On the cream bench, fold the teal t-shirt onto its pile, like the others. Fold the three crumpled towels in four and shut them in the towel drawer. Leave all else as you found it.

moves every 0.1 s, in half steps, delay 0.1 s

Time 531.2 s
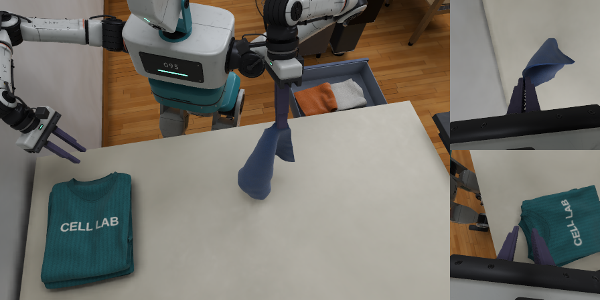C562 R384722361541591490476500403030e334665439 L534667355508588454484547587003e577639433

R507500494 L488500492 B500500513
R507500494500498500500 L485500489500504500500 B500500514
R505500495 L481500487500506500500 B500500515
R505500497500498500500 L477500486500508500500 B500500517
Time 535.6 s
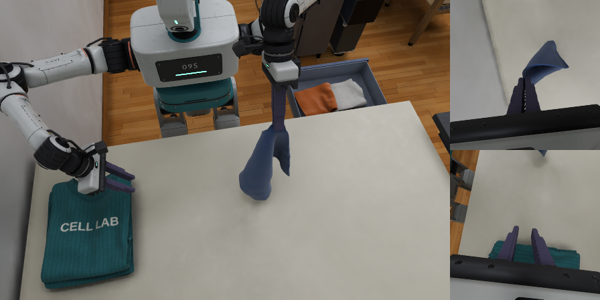C562 R427722338542591506515500401030e351666391 L531667354508588454486547587003e568627444

hold
hold
hold
hold
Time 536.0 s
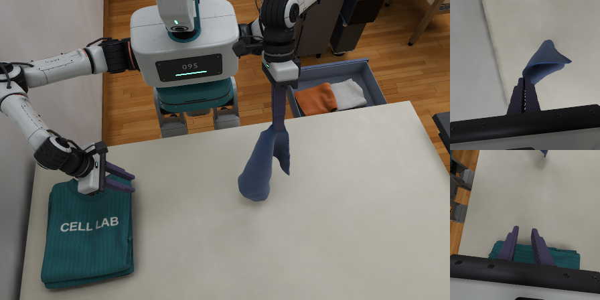C562 R427722338542591506515500401030e351666391 L531667354508588454486547587003e568627444

hold
hold
hold
hold
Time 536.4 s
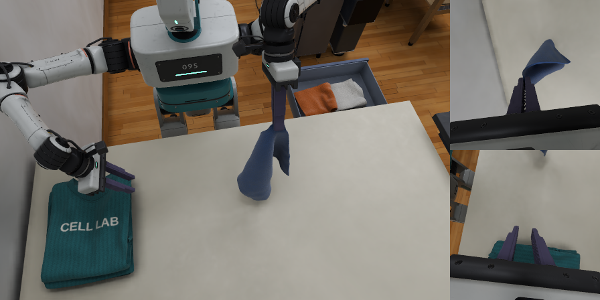C562 R427722338542591506515500401030e351666391 L531667354508588454486547587003e568627444

hold
hold
hold
hold
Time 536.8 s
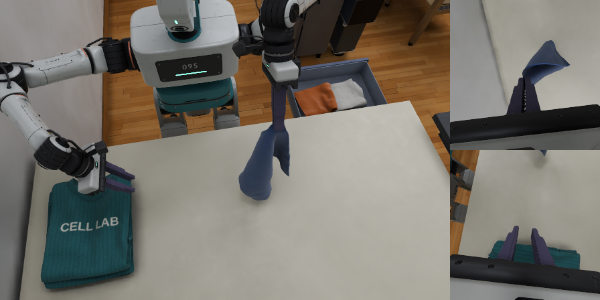C562 R427722338542591506515500401030e351666391 L531667354508588454486547587003e568627444

hold
hold
hold
hold
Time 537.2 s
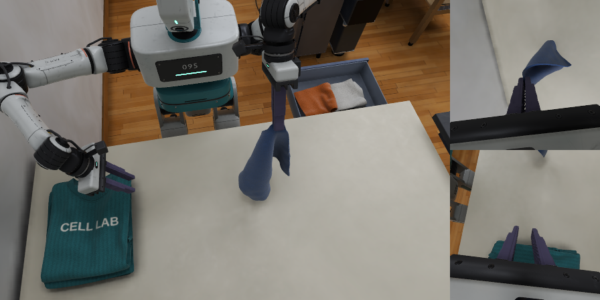C562 R427722338542591506515500401030e351666391 L531667354508588454486547587003e568627444

hold
hold
hold
hold
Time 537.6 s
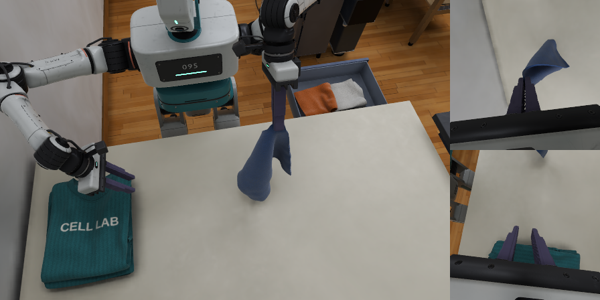C562 R427722338542591506515500401030e351666391 L531667354508588454486547587003e568627444

hold
hold
hold
hold
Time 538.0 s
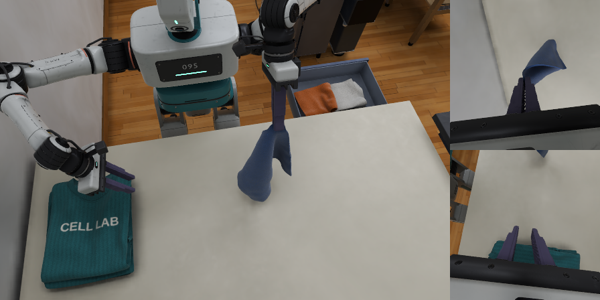C562 R427722338542591506515500401030e351666391 L531667354508588454486547587003e568627444

hold
hold
hold
hold
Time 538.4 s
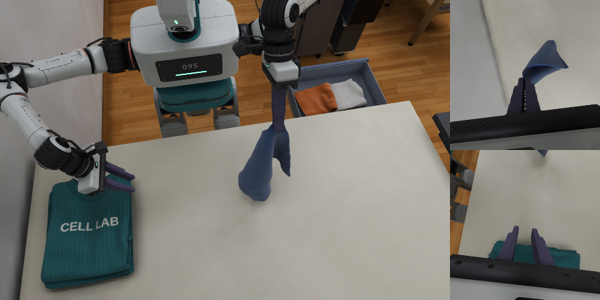C562 R427722338542591506515500401030e351666391 L531667354508588454486547587003e568627444

hold
hold
hold
hold
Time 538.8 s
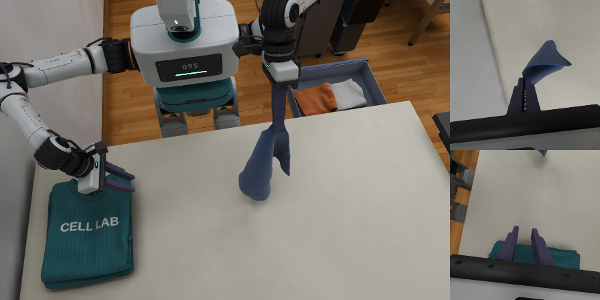C562 R427722338542591506515500401030e351666391 L531667354508588454486547587003e568627444

hold
hold
hold
hold
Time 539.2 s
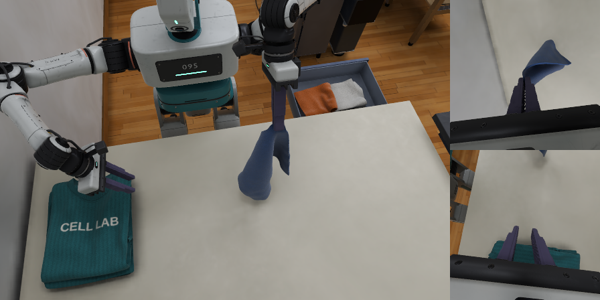C562 R427722338542591506515500401030e351666391 L531667354508588454486547587003e568627444

hold
hold
hold
hold
R504500501500500498500 L500500500500496502500
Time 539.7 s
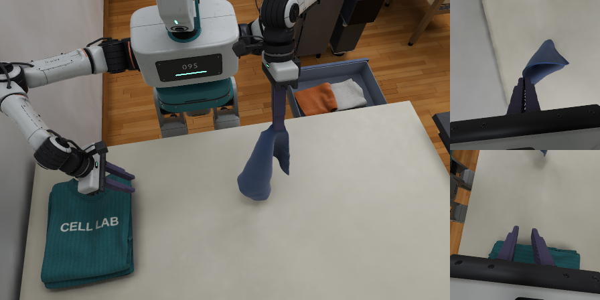C562 R427722338542591506515500401030e351666391 L531667354508588454486547587003e568627444

R507500503 L502500500499490504500e501502496
R511502502501502496500 L502500500499484506500
R517500503501502494500 L504502501500478508500e503502495
R517502505500502492500 L504500501498476511500
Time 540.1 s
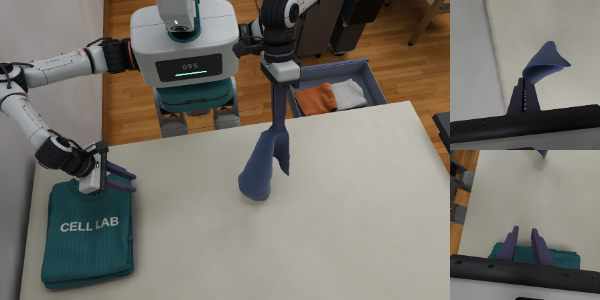C562 R429723338544590506514500401030e350666391 L532667354508589454476546585003e568628444

R519502504500502492500 L504500501498474511500e503502495
R519500504502502491500 L502500502498472511500
R519500504502502491500 L504502501498472511500e501502494
R520502506500502492500 L504500501500474510500
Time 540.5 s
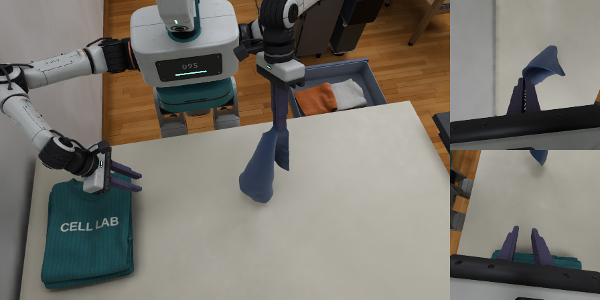C562 R434723340550586506512500401030e350668391 L533668354511589455453544576003e568628443

R522502506500502492500 L504500501500474512500e501504494
R521502504502502491500 L504500501498472513500
R521502504502502491500 L504502501498472511500e503502495
R522502506500502492500 L504500501498474511500
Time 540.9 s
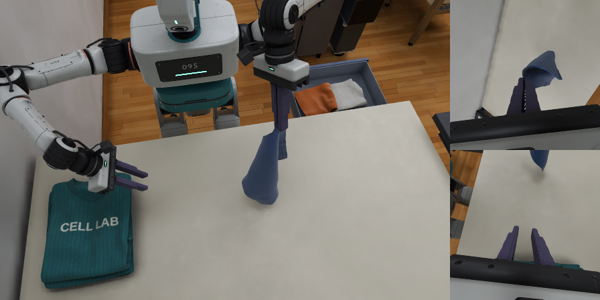C562 R438723340555583506511500401030e349669391 L534668354512589457437540566003e568628442

R522502506500502492500 L504500501498474511500e503502493
R522502506500504492500 L504500501498472511500
R522502506500504490500 L504502501498472511500e499502496
R522502506500504490500 L504500501498472511500
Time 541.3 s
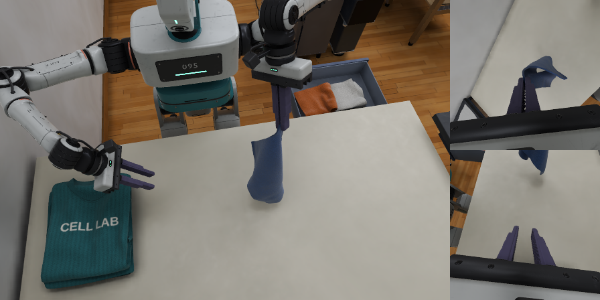C562 R443724342560580505509500400030e349671391 L535668354513590458421535551003e568628441

R522502506500506490500 L506500501498474511500e501502496
R522502506500506490500 L506500501498474509500
R522502506500504490500 L507500503498472509500e501502496
R524502507502504489500 L505500503498472511500
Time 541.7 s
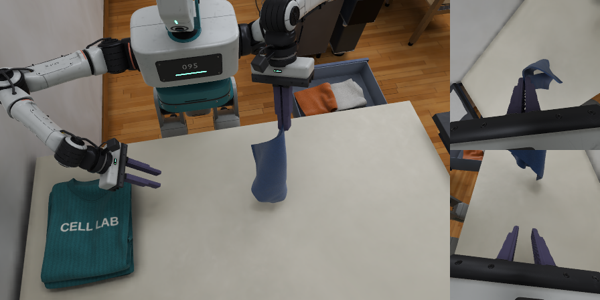C562 R448724343566575503505499400030e347673392 L536668355515590460410529533003e568629440

R524502505502506489500 L504502501498474511500e504502497
R524502505500506490500 L504500501496474511500
R524502505500504490500 L504500501496472511500e502502498
R524502507500504490500 L505500503498472511500
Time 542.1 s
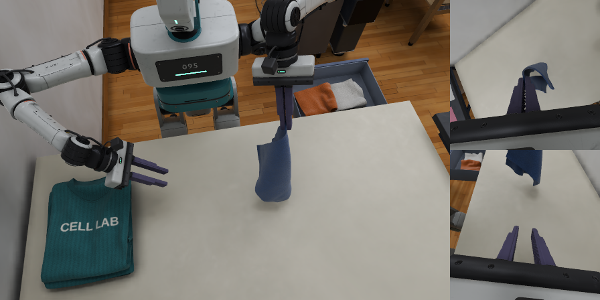C562 R453725344572569500501500400030e347674392 L537668355515591461403522513003e569629440

R526502505500504490500 L504502501498474509500e499502496
R526502505500506490500 L504500501498474509500
R526504507500506490500 L504500501498472511500e501502496
R526504507500506488500 L505500503498472511500
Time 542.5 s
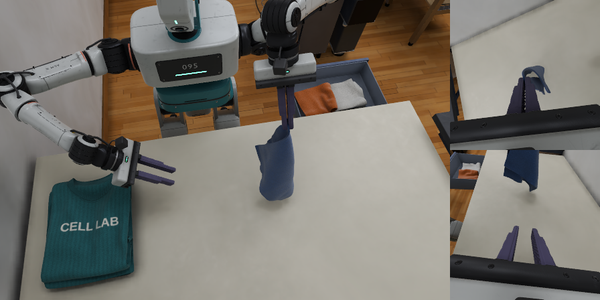C562 R459725346577564498497500400030e347676392 L538668355517591463401515492003e568629439

R526502505500506488500 L506502501498472509500e501502496
R526502505498506488500 L504500501496472509500
R527504505498506488500 L504502501496472509500e501502496
R527504505500506488500 L504502501498474509500
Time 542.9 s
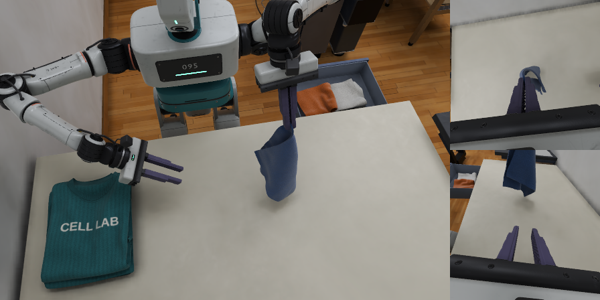C562 R466726347583556493492499400030e347678391 L539669356518592465405506468003e569629438

R527504505500506490500e507500493 L506502501498474509500e501502494
R530502506500506490500e508498490 L504502501498472509500
R534502505498506488500e510502488 L504504501498472509500e501502496
R536506505498506488500e515506483 L502506502498476509500
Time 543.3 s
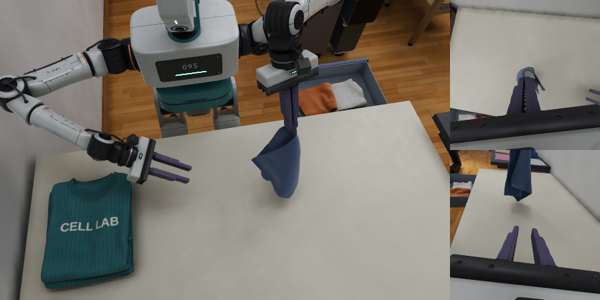C562 R472727348586550489488500401030e348678389 L540669356518592467413500451003e569630437

R540506504500506488500e516500480 L502512500497478507500
R544504505500504488500 L500524500497484505500e511510494
R544504503498504488500 L498532500498490502500e522520489
R537504501498504490500 L500532500498494502500e521518492
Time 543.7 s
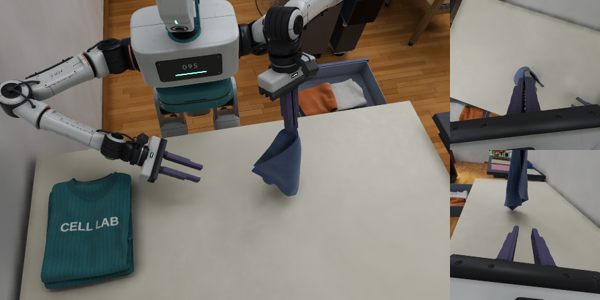C562 R481728349590541486484500401030e353679383 L540673356519593467421495439003e571632436

R527504501499504494500 L500526500498496502500
R515502501499502496500 L500514502
L500504502500498502500
hold
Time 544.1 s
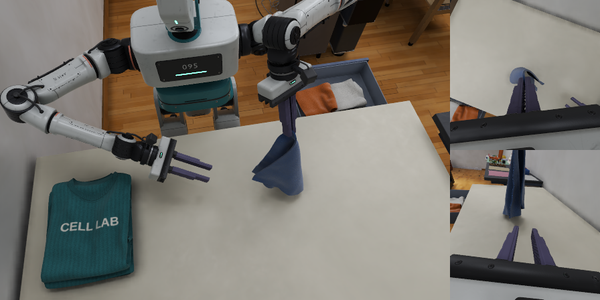C562 R486729349591537483482500402030e356678381 L540678356518593467422493437003e573634436

hold
hold
hold
hold
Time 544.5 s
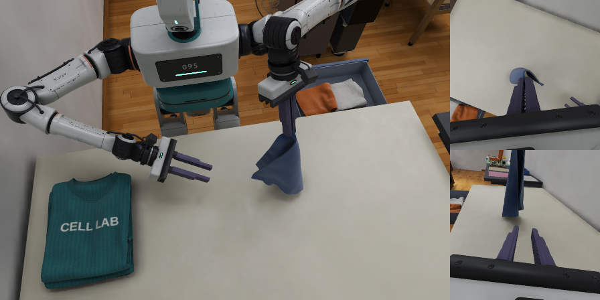C562 R486729349591537483482500402030e356678381 L540678356518593468423493437003e573634436

hold
hold
hold
hold
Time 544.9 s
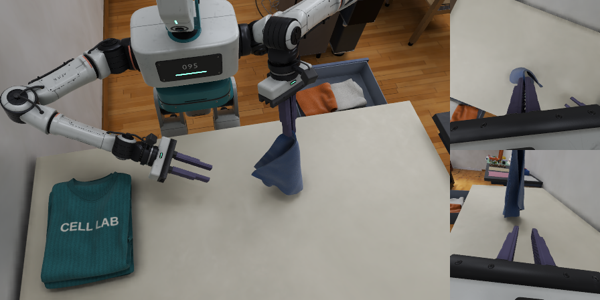C562 R486729349591537483482500402030e356678381 L540678356518593468423493437003e573633436

hold
hold
hold
hold
